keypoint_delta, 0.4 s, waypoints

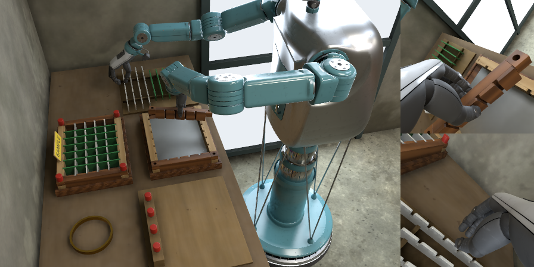R -327 994 1368, 0 100 0, -97 0 -23, 12, tips 15 33 124, 21 60 125, 4 60 125. L -73 941 1110, -5 99 -15, -4 -15 -99, 19, tips 15 -30 124, 21 -64 125, 4 -64 126. Base. Camera 1065, 0 69 73, 100 0 0

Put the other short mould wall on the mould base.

R500500500505500501496500499t500499500i500500500m500500500 L456519600514499507501496477t501484495i499511497m500506498 B500500500
